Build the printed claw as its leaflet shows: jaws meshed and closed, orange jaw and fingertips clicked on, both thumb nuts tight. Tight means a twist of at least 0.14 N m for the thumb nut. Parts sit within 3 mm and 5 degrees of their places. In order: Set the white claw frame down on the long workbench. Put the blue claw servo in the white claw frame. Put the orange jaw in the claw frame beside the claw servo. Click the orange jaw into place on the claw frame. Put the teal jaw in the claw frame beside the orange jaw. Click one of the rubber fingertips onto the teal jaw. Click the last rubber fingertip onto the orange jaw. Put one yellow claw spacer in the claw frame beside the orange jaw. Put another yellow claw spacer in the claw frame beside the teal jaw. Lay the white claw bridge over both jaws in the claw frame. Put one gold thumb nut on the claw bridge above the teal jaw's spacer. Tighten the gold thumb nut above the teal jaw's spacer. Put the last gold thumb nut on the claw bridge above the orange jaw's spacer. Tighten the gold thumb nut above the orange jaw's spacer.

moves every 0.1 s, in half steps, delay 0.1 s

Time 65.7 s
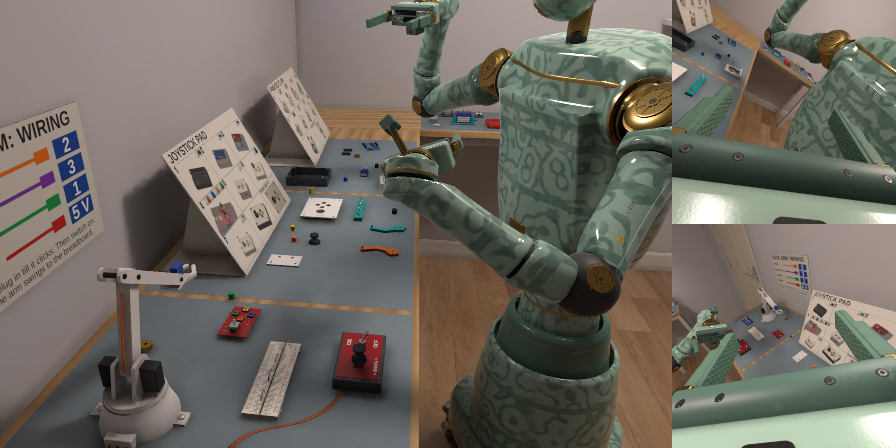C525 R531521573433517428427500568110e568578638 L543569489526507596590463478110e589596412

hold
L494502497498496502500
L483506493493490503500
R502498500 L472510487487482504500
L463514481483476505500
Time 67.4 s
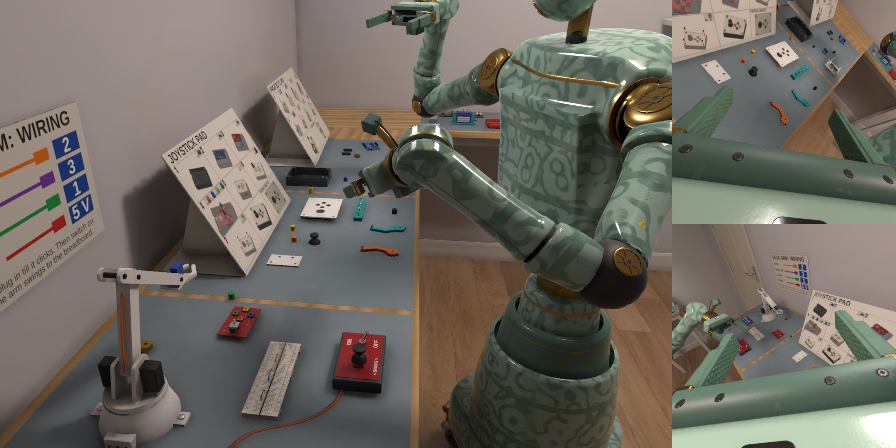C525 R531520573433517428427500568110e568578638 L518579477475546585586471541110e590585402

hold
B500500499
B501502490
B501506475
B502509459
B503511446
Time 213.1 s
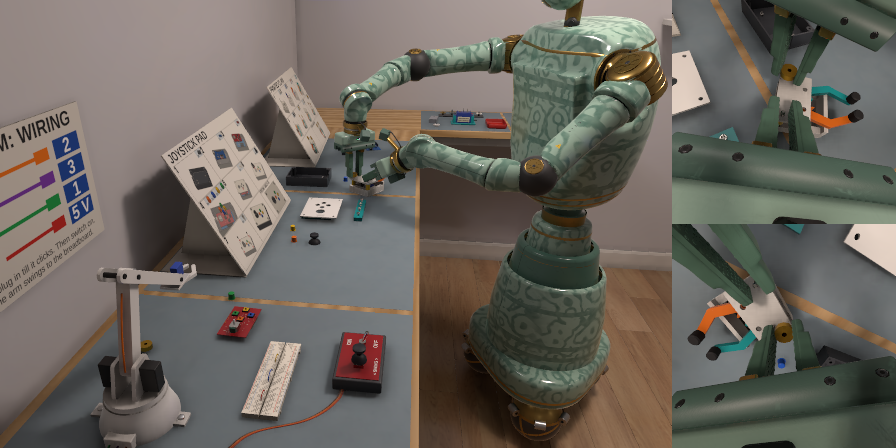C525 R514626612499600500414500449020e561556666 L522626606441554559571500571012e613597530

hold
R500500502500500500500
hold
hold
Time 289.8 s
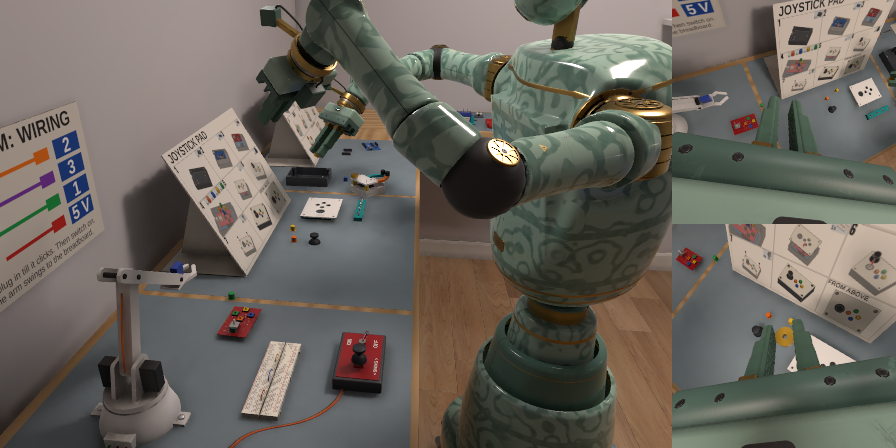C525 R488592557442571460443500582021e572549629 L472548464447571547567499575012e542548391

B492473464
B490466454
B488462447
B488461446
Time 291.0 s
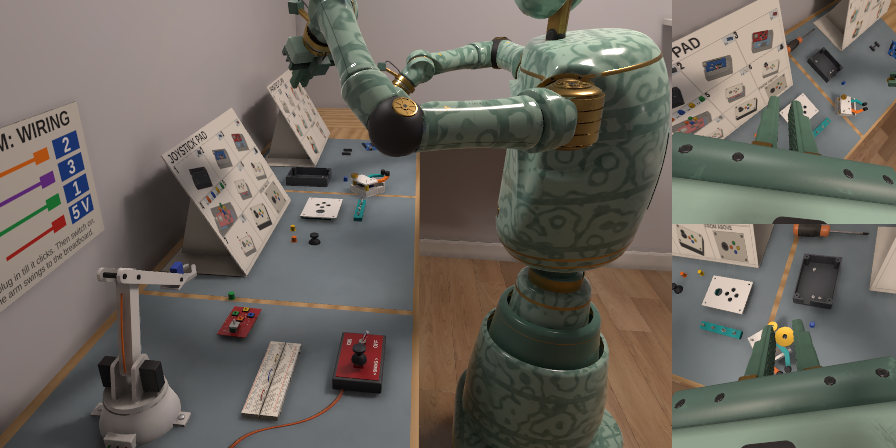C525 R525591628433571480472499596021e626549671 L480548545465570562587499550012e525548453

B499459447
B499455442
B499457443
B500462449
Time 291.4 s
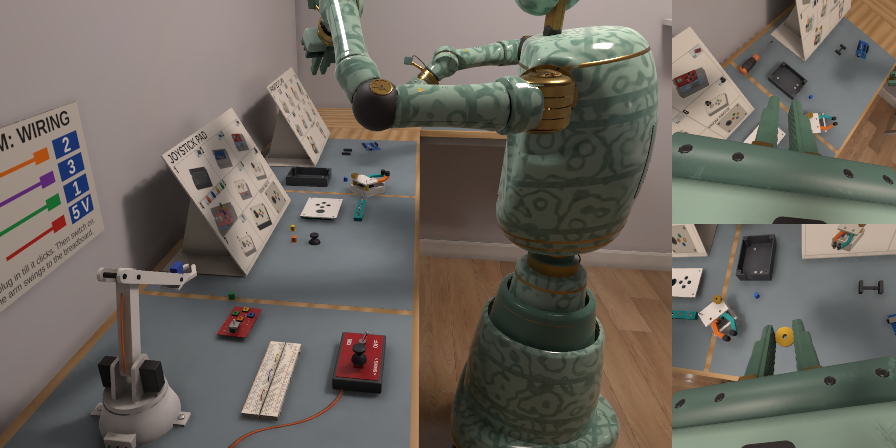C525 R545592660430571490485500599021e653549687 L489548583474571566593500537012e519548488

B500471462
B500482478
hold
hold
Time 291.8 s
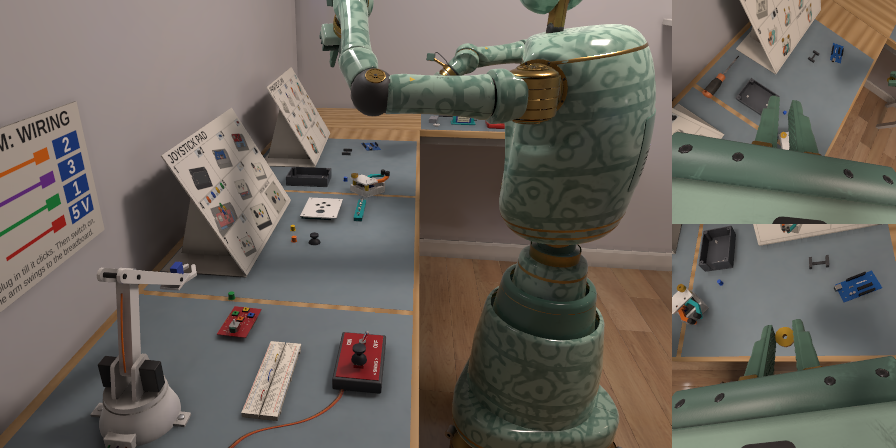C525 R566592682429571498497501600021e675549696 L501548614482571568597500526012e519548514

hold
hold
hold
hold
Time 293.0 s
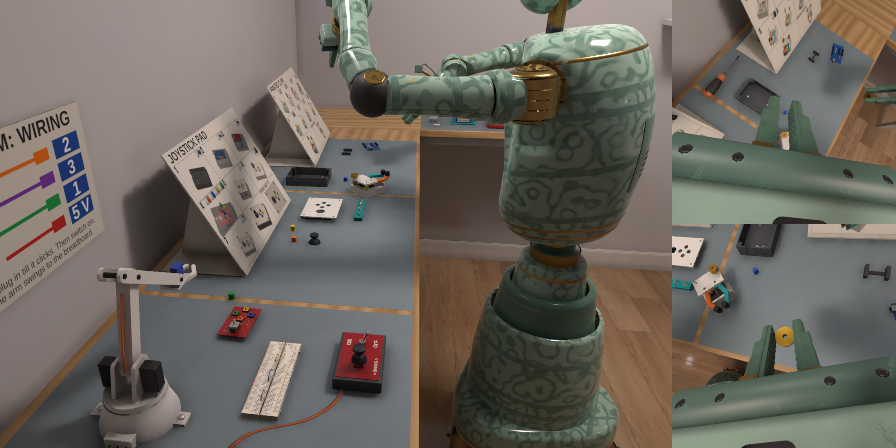C525 R555599664432571482474500597021e661551698 L500548613482571568597500526012e519548514

R459532415500468500500
R459532415500468500500
R459532415500468502500
R458532417500468502500
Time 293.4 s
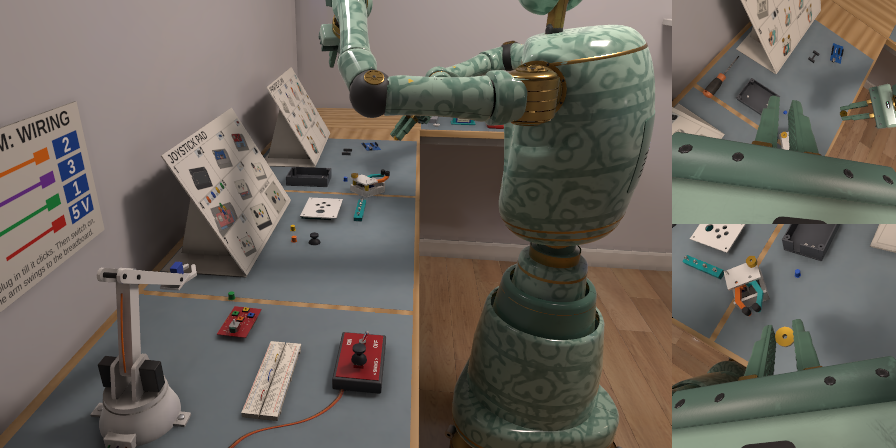C525 R545608643440571464448500586021e643554697 L500548613482571568597500526012e518548514

R459532415500468500500
R460532417500468500500
R463530422500470500500
R469524435500474502500e438516462
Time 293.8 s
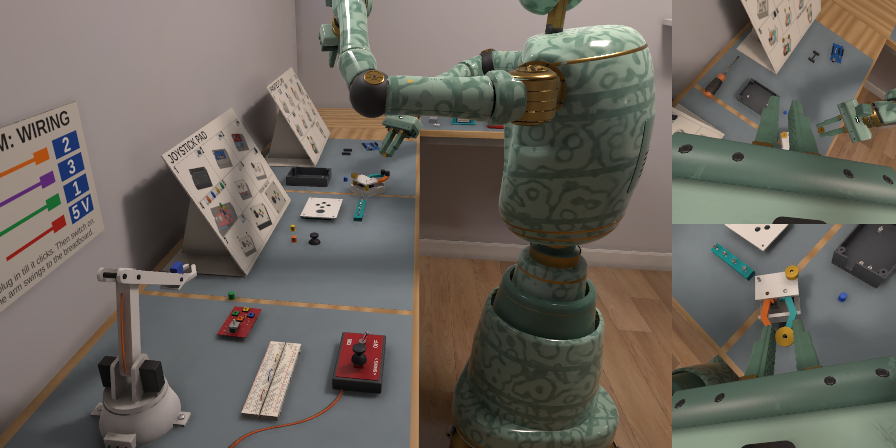C525 R536615624451571449429501570021e625559691 L500548613482571568597500526012e518548514

R476518451500480502500e455512469
R488510475e477510484
R497504493e493504495
hold
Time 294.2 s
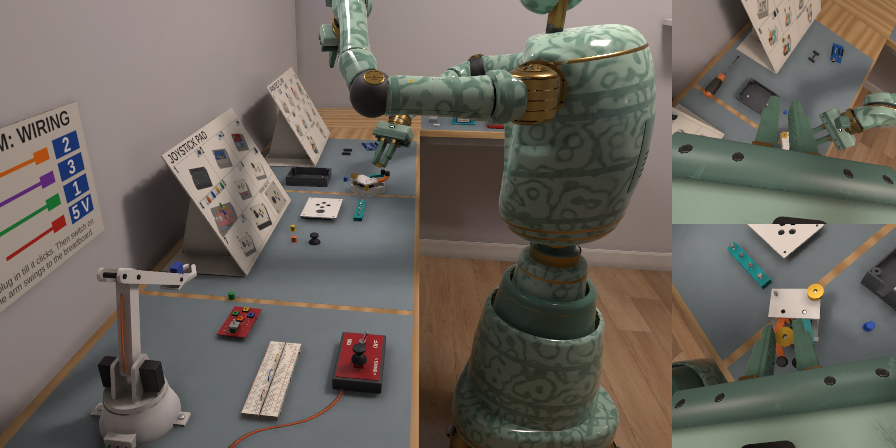C525 R531619615457570444421500561021e615563684 L500548612482571568597499526012e519548514

hold
hold
hold
R502498502
R501498504
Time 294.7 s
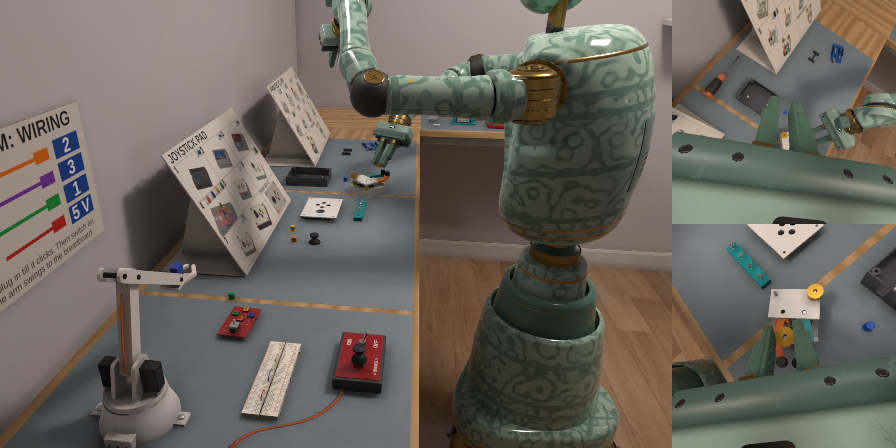C525 R531619615457570444421500561021e615562684 L500548613482571568597499526012e519548514

hold
hold
hold
R486498475502498500500
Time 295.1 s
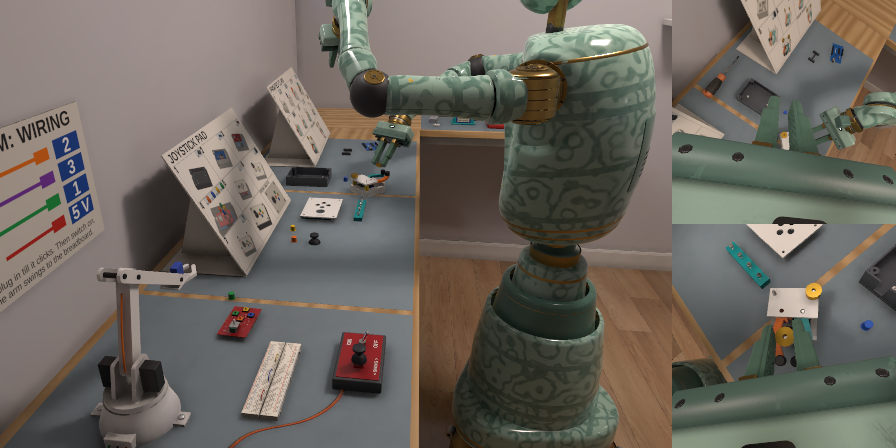C525 R531619616457570444421500561021e615562684 L500548613482571568597499526012e519548514

R473500450
R469502448
R474502455
R480502464
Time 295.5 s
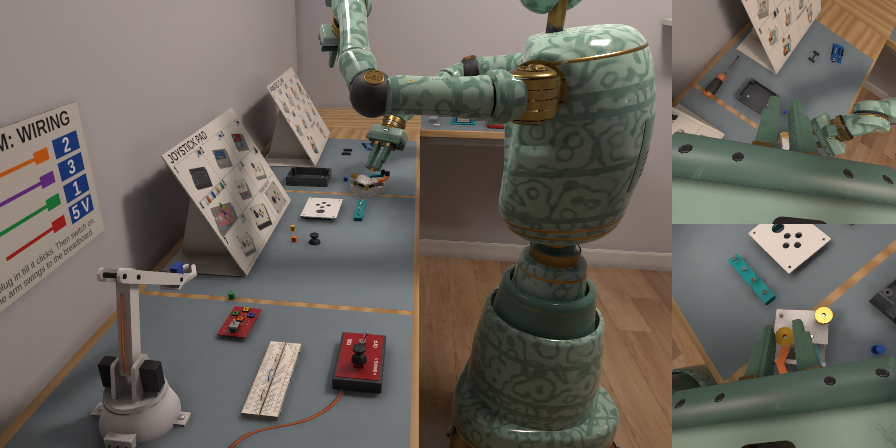C525 R526619607458571444420500560021e608563679 L500548612482571568597499526012e519548514

R483504470
R486506477
R491508482
R496508491
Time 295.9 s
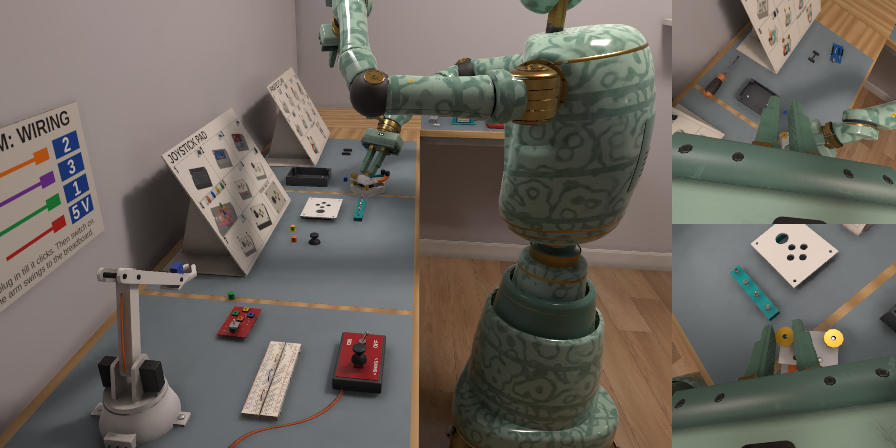C525 R522621601457571444420500560021e603564674 L500548612482571568597500526012e519548514

R499506496
R502504498
R502504500
hold
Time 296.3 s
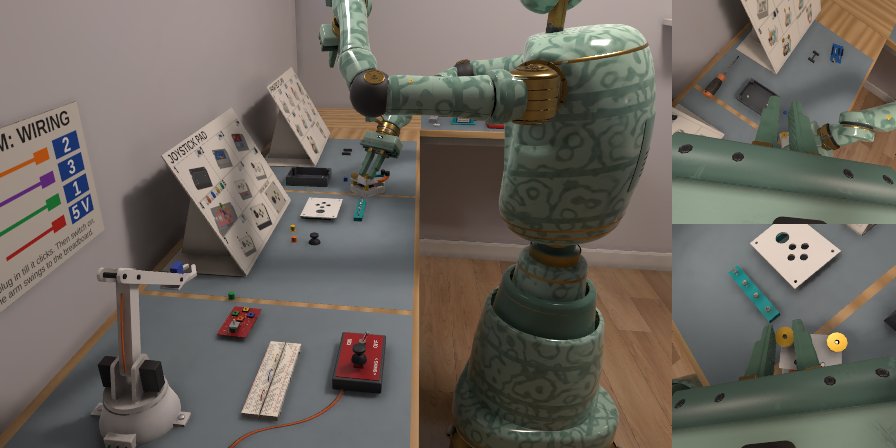C525 R521622600457571444420500561021e602565673 L500548613482571568597500526012e519548514

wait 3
R500500500
R500502498
R500504498
R500504498
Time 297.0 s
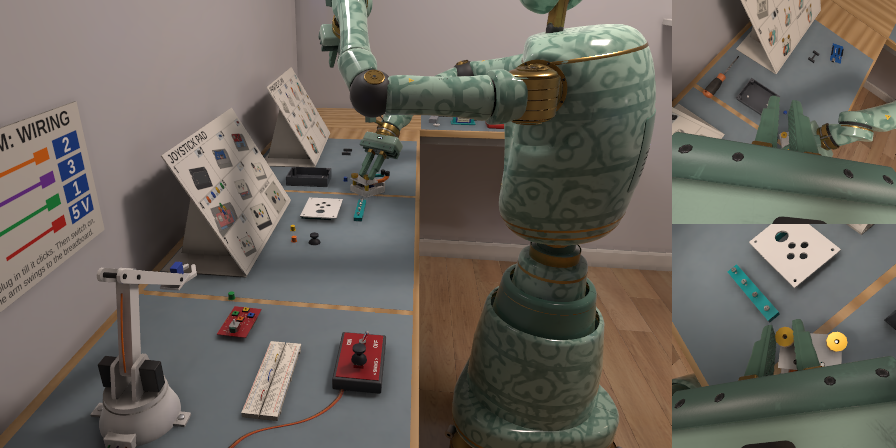C525 R521623600457571444420500560021e602566673 L500548613482571568597500526012e519548514

R500504498
R500504498
R502508500
R500506500
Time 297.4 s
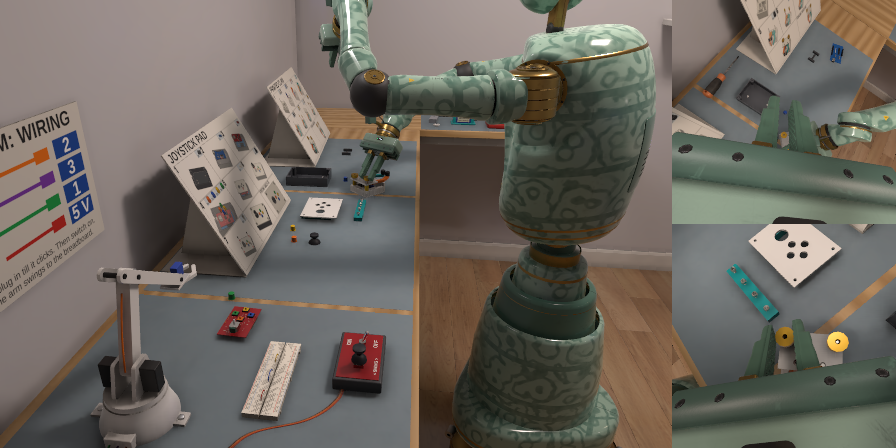C525 R521624600457571444420500561021e602566672 L500548613482571569597500526012e519548514

R502504500
R502504500
R502508500
R502500500
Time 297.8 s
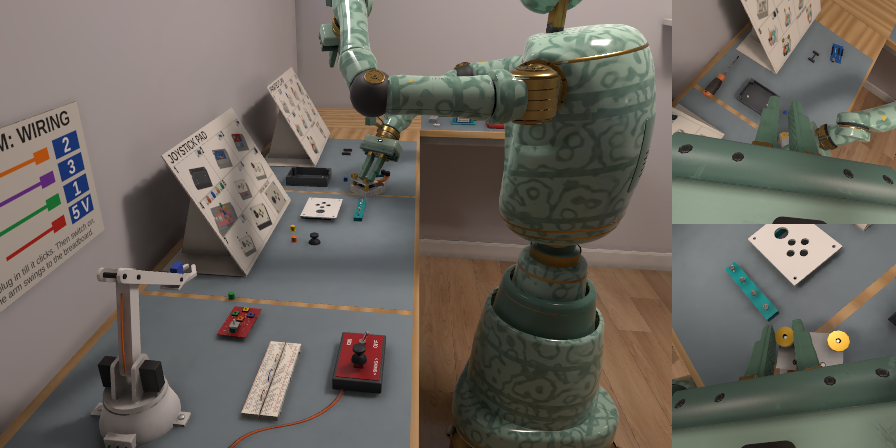C525 R521624600457571444420500561020e602567672 L500548612482571569597500526012e519548514

hold
hold
hold
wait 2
R502500500500500498510
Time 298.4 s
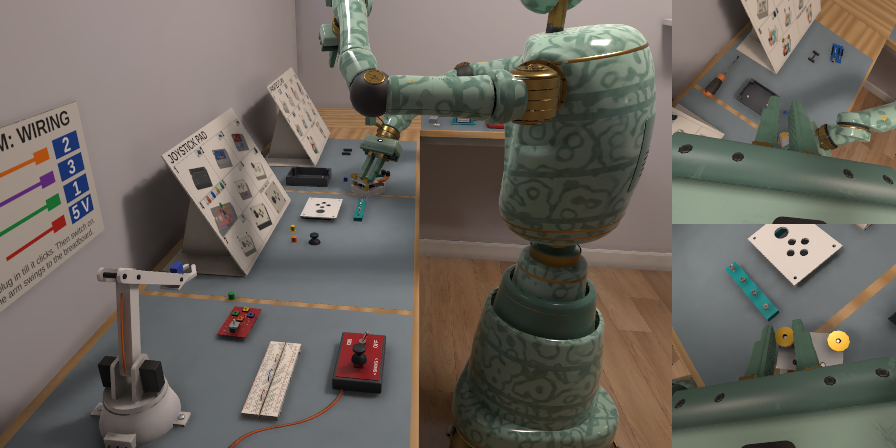C525 R521624600457571444420500561020e602567672 L500548613482571569597500526012e519548514

hold
R500498500502500500500
hold
R500492500
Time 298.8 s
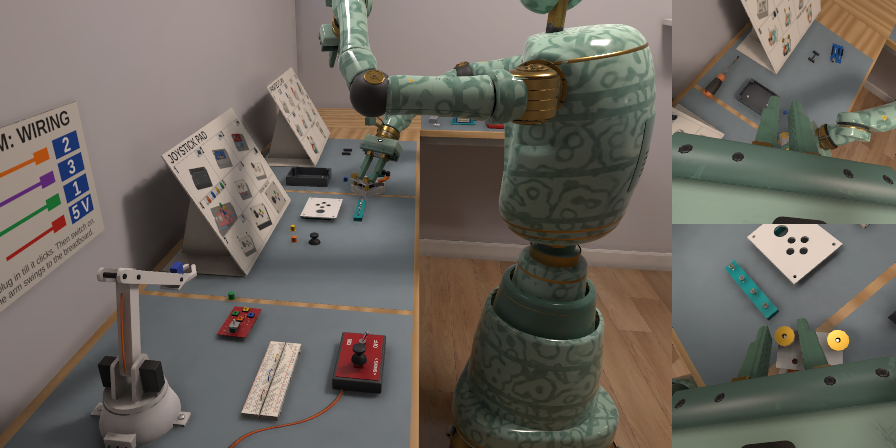C525 R521625600457571444420500561030e602567672 L500548613482571568597499526012e519548514

R500484500
R502478500
R507476505
R515478517
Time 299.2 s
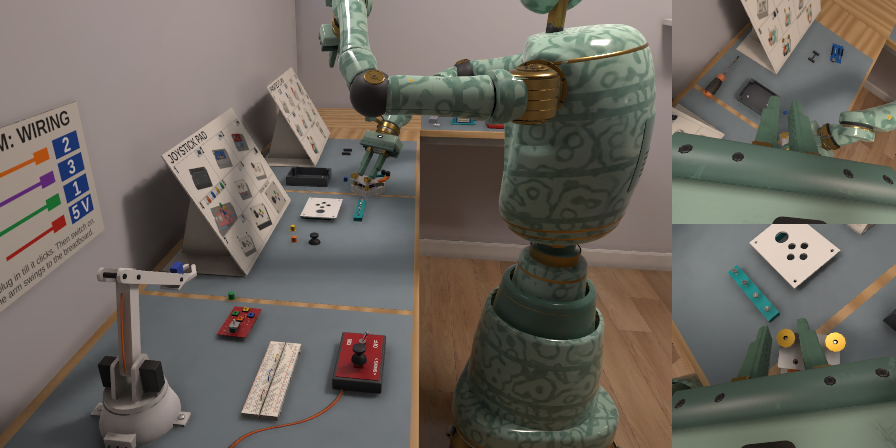C525 R522621600457571444420500561030e602565673 L500548613482571569597499526012e519548514

R526482533
R526488533
R513494517
R504498503
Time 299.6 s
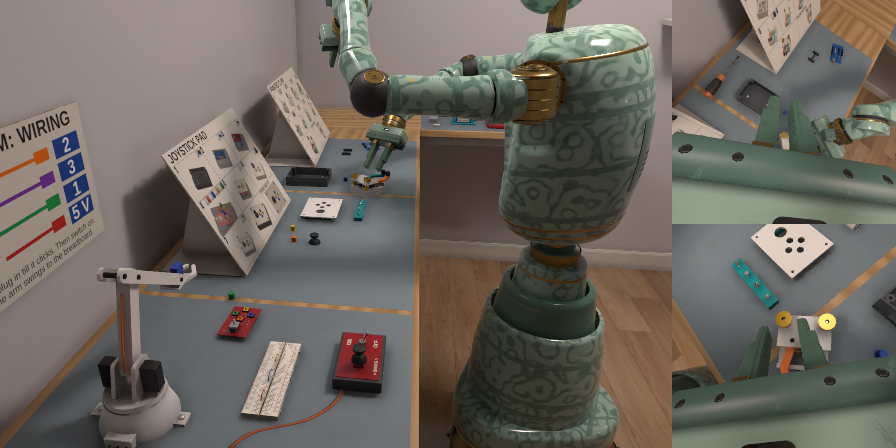C525 R526618606457571444421500561030e607562678 L500548613482571569597500526012e519548514

hold
hold
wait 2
R501500496
hold
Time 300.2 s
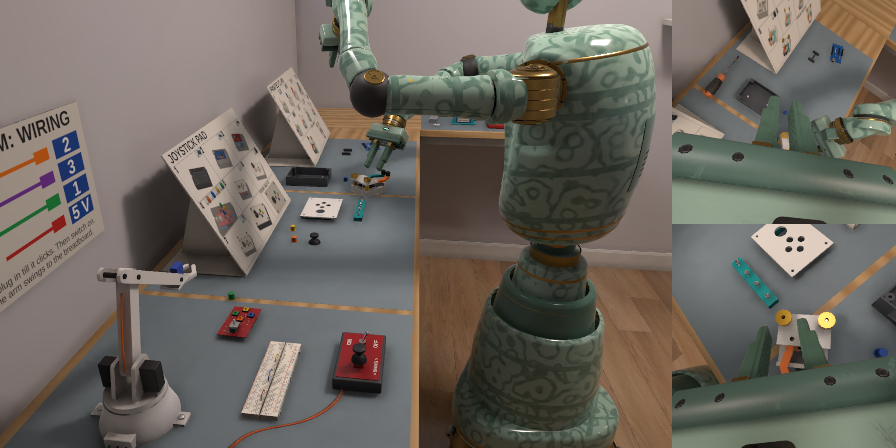C525 R526618606457571444420500561030e607562679 L500548613482571568597500526012e519548514

hold
hold
R509482516500500500481
R520466534
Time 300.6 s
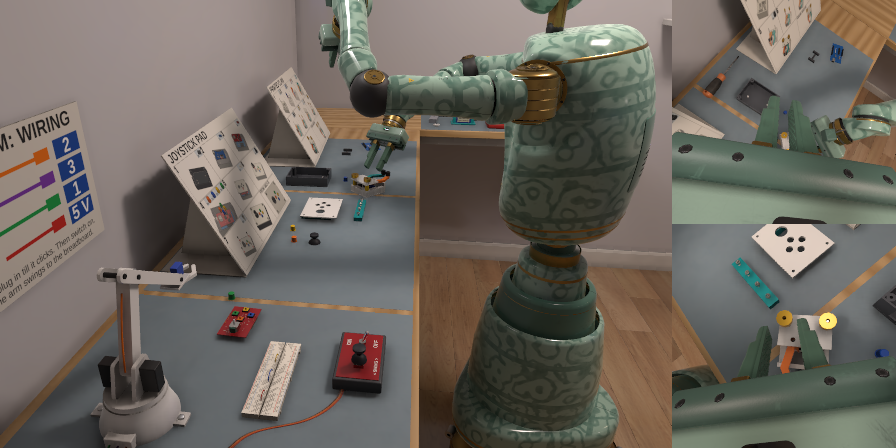C525 R527618606458571444420500560026e607562678 L500548613482571569597499526012e519548514

R527450550
R533444555498500500500
R529448550
R523460539500500500500
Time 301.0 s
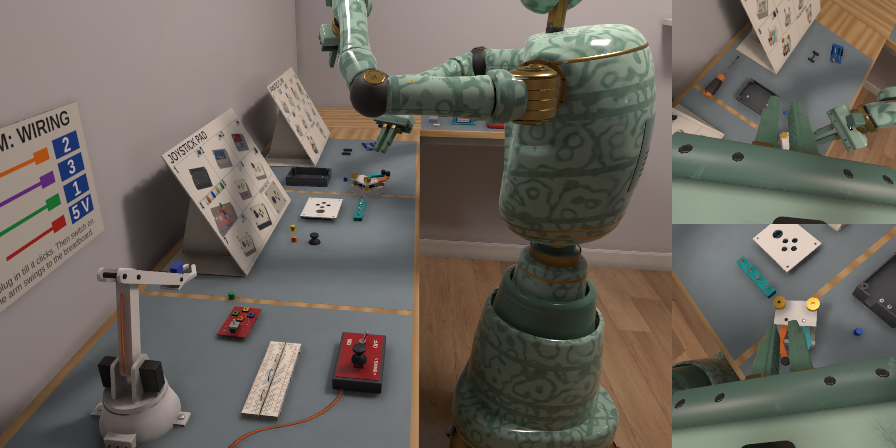C525 R533607617457571444421500561011e616557686 L500548613482571569597499526012e519548514

R513478521
hold
hold
hold
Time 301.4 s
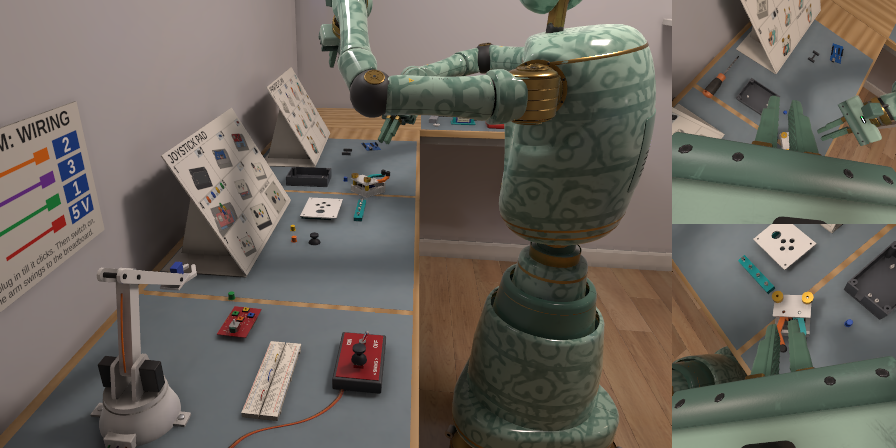C525 R535603621457571444421500561011e621554689 L500548613482571569597499526012e519548514

B500499500
B503494500
B508484499
R501500504 B512473499
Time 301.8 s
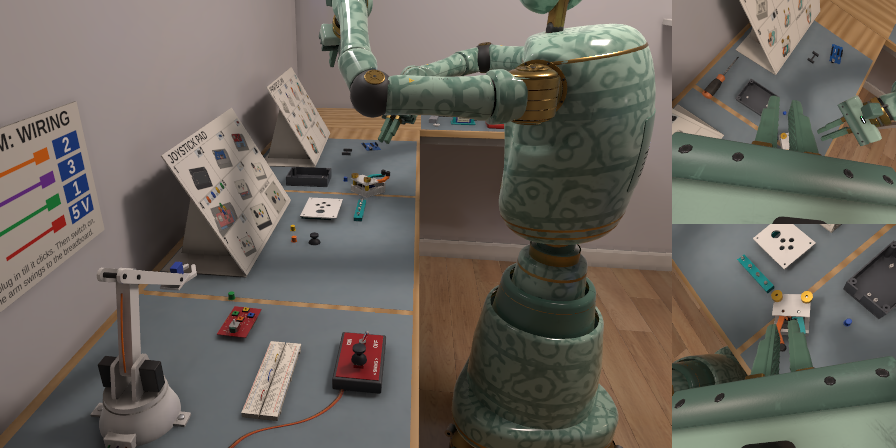C525 R535603623457571444421500561011e621554690 L500548614482570569597499526012e519548515

B515466499
B517463499
B516465499
B513471499
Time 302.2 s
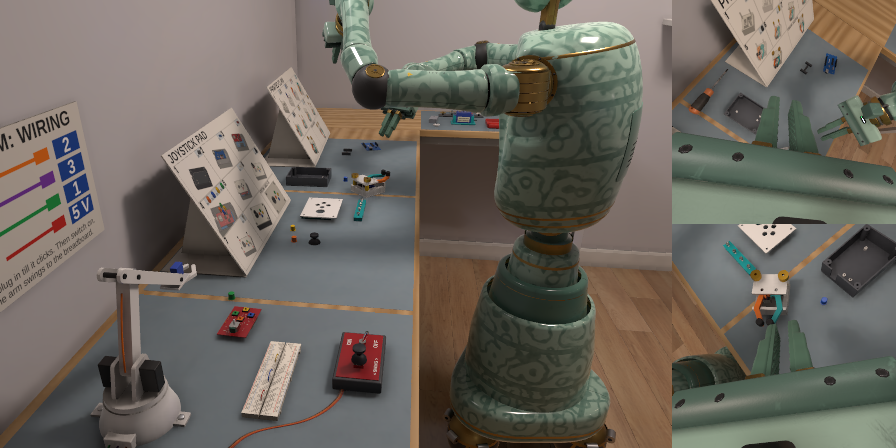C525 R537603640457571444421500561011e623554705 L502548632482571568597500525012e520548531

B510479499
B505490499
hold
hold
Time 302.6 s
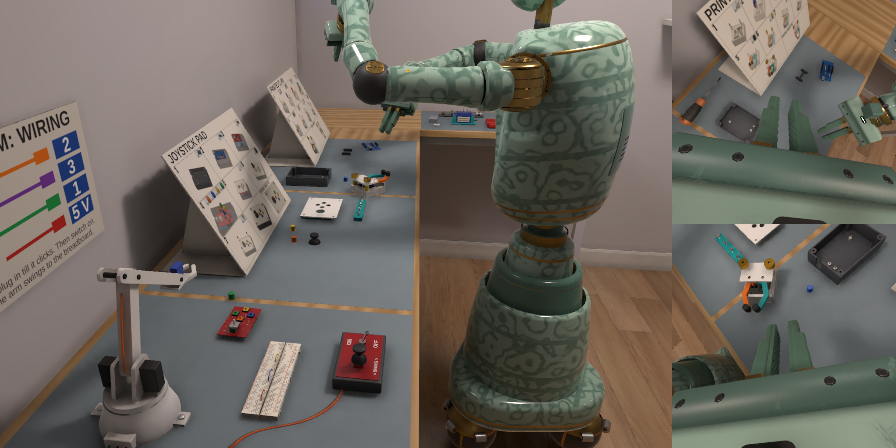C525 R538603649457571444421500561011e624554715 L503548641483571568597500525012e521547542

hold
hold
hold
hold
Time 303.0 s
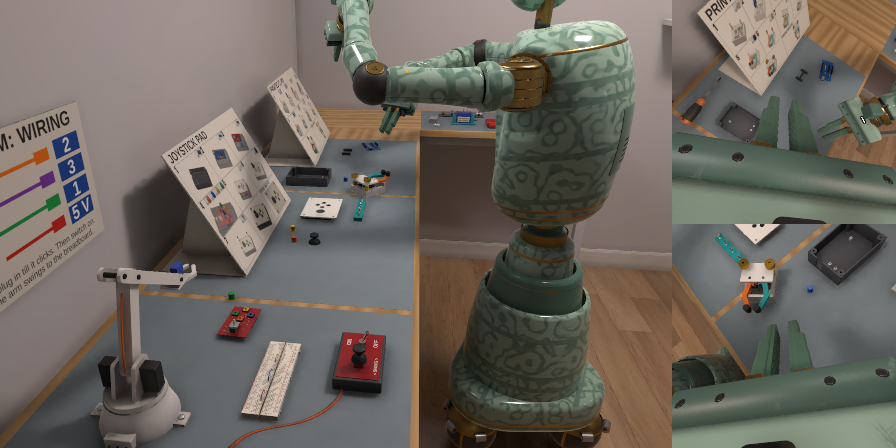C525 R538603649457571444421500561011e624554715 L503548640483571569597500525012e521548542

R491506484495496503500 L496502489497494495521
R479516470490492508500 L487506481492486488500
R467526455486488512500 L481508472489480484500
R459532444481486513500 L478510465487476479500
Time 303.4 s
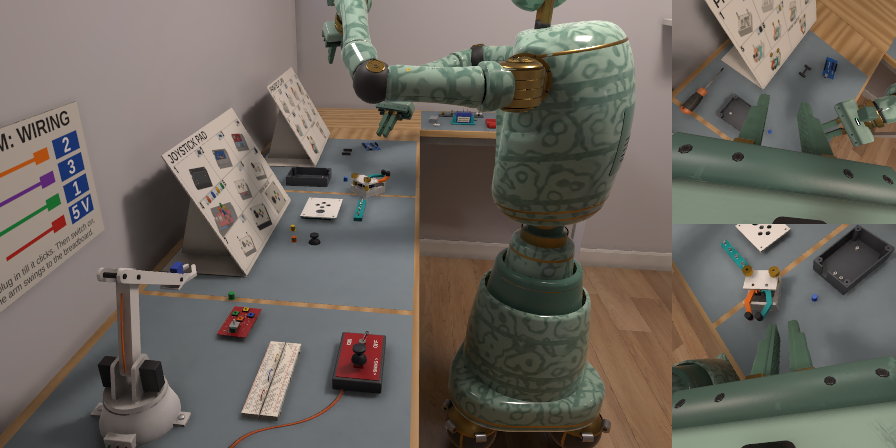C525 R535605644457566439418500558011e622558714 L501549637482574564595495532033e521547541

R458534439479486514500 L485516461486476479500
R458536439477484514500 L494520456486474479500
R458536439477484512500 L501524451486472479500
R460532440479484513500 L507528450485472481500
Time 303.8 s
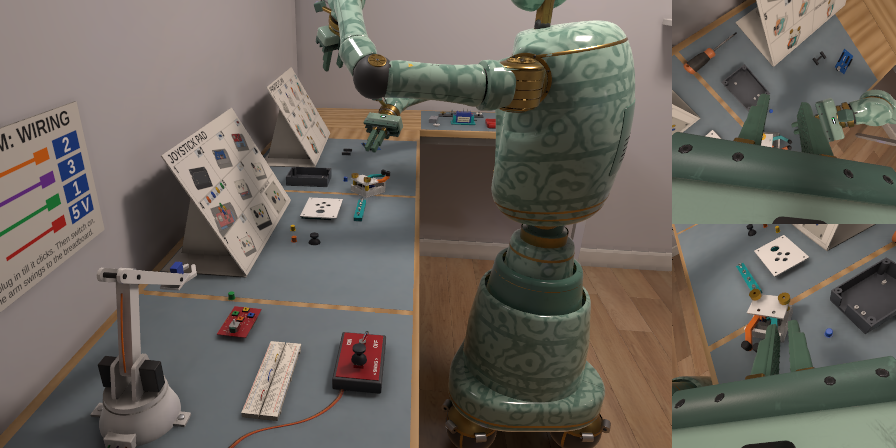C525 R525613630460551424412501547011e614574704 L498553628484583553585485551033e521543539

R468526451482488511500 L511530449485472481500
R476520465486492508500 L516530448485472481500
R487510481493496505500 L520532449486474479500
L520534447486474479500
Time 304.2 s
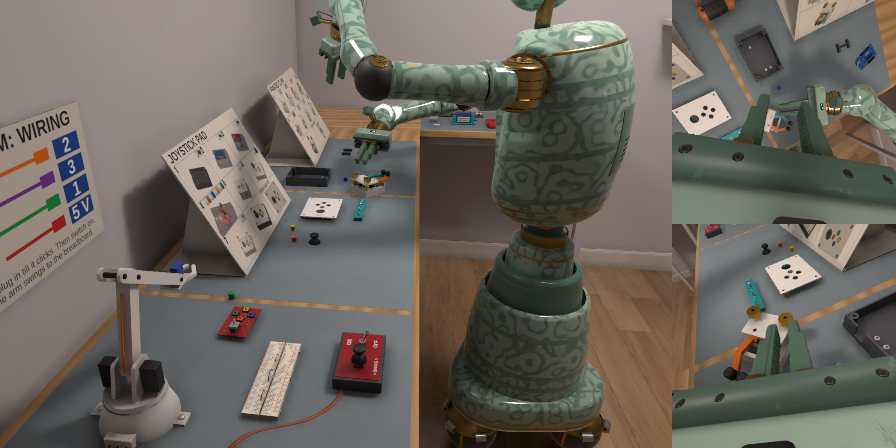C525 R518618621464538415408500539011e607585691 L500560617486591540569480569033e521543533

L522534445488472477500
L526534448490472478500
L526536448490474478500
L526536448490472478500
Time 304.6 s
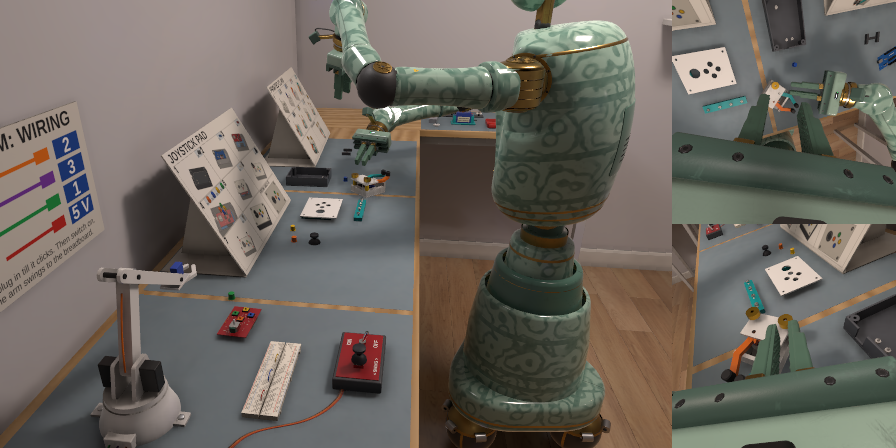C525 R518618621464537415408499539011e607586690 L505568605494595530549477584033e522546526

L527536450492472478500
L529536454494472479500
L528538456496470479500
L528538460495470481500
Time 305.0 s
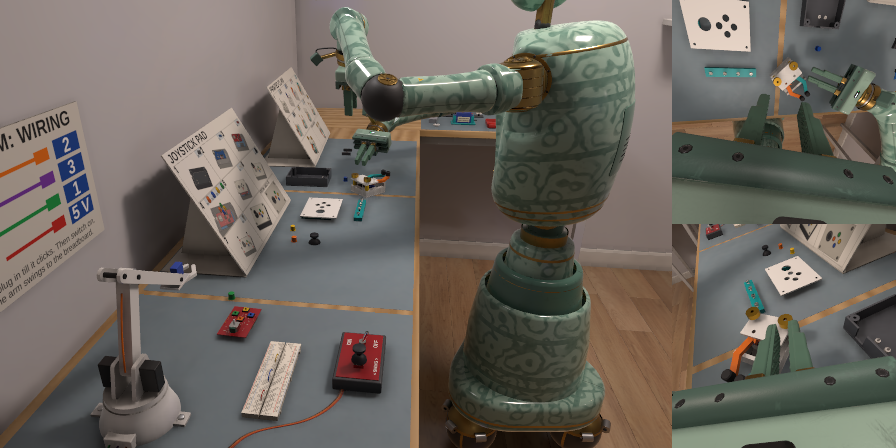C525 R518618621464537415408499539011e607586690 L511577594504597524525476594033e525550517

L528538467495470483500
L529540473495468483500
L530542479495468485500
R500500498 L531542485494468487500
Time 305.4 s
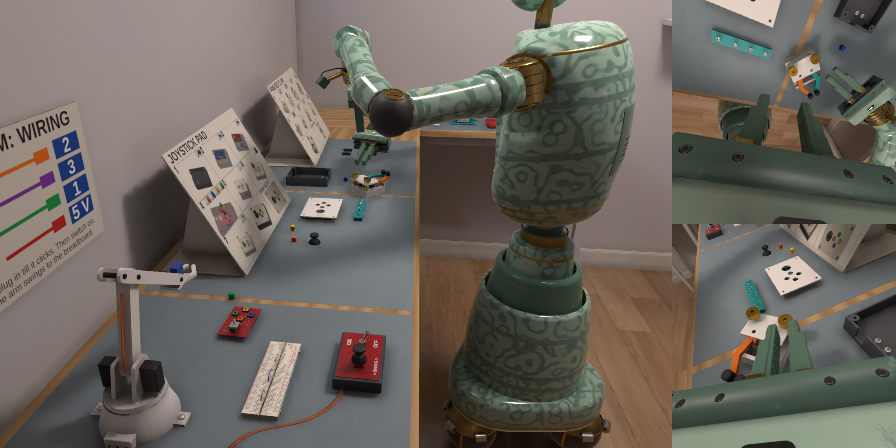C525 R518618621464537415408499539011e607586690 L517586587512597523498477597033e528556510

L531544496492466490500
L530544503489466492500e503532507
R502498500 L526542513489466494500
L521542518491466496500
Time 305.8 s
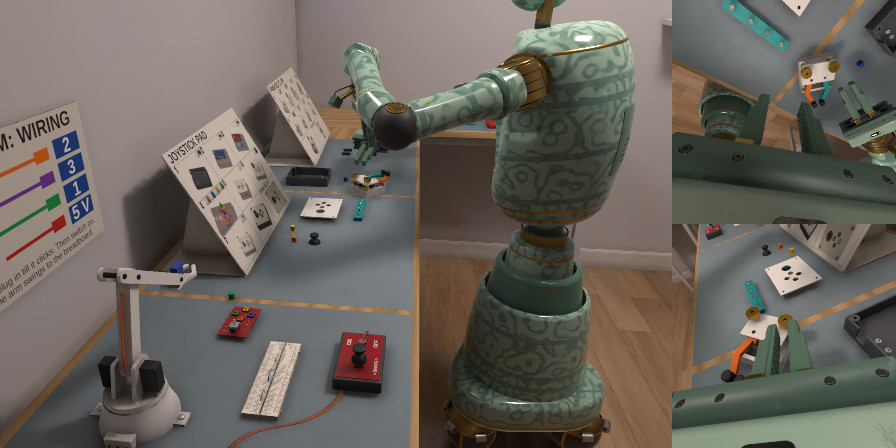C525 R518618621464537415408499539011e607586690 L523596587513597519471485595033e530563508

L516540523490466500500
L513538527490464500500
L511536530492464501500
L506536532491466502500
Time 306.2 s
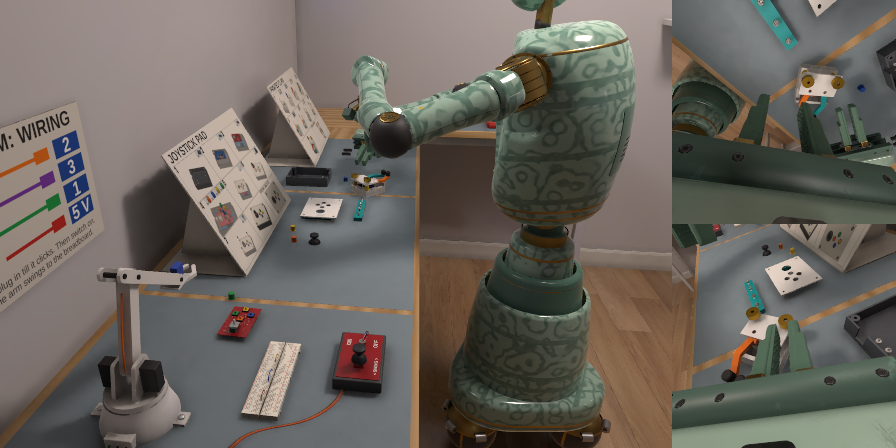C525 R518618621464537415408499539011e607586690 L527605592509598515446492584033e529569514

L504534535491466502500
L503534537491464502500
L503534537489464502500
L501532539489466502500e489502549
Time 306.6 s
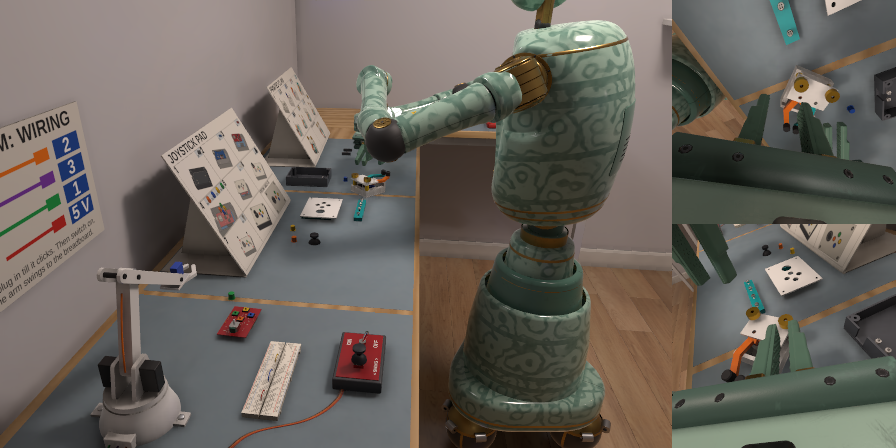C525 R518618621464537415408499539011e607586690 L528613600504599509426497567033e527574523

L499530538491466504500e487492548
L499528538491466504500e489490547
L500524533491472502500e492490543
L500518524494478501500e494490533
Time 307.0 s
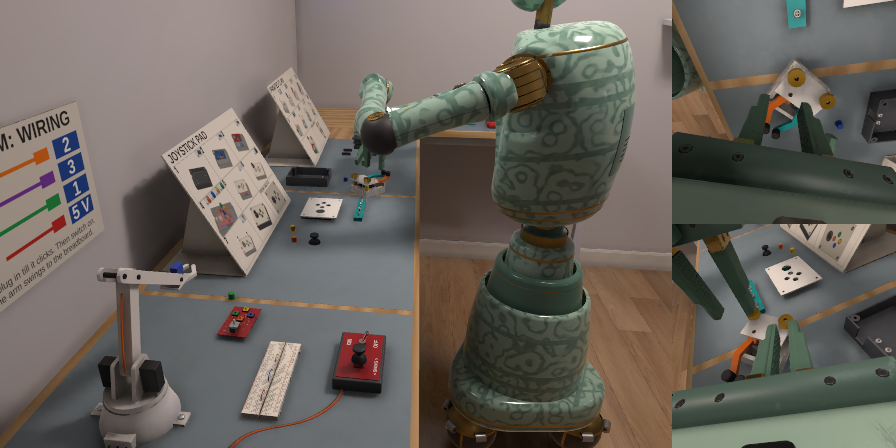C525 R518618621464537415408499539011e607586690 L527620609500600502411500546033e525574534

L500510512e497494518
hold
hold
hold
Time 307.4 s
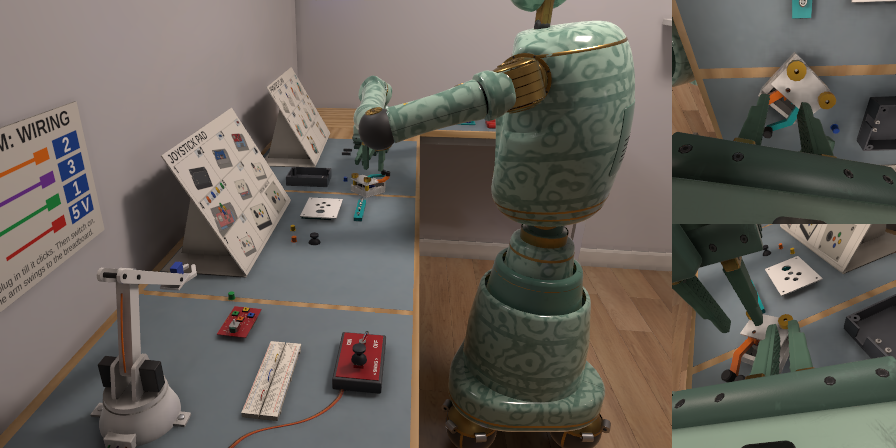C525 R518618621464537415408499539011e607586690 L527622611500600500408500539033e524572539

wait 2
R500500500
L502498500500498500500
R500498500
L500500500
